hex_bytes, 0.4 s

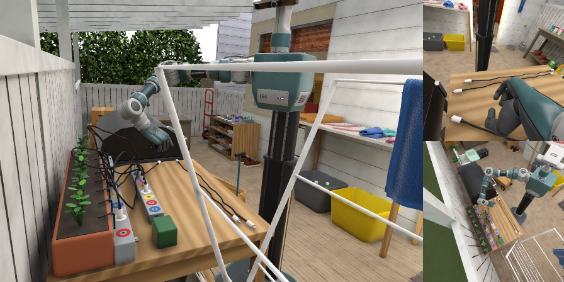R -197 326 1066, 2 92 40, 98 6 -20, 10, tips 18 29 106, 17 65 108, 6 43 74, -10 41 66, -21 39 60. Base. Camera 421, 2 25 97, 100 -6 0

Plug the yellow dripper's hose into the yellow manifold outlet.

908643B157C49416C9E55800800800800800800800800800800800800800800800800800800
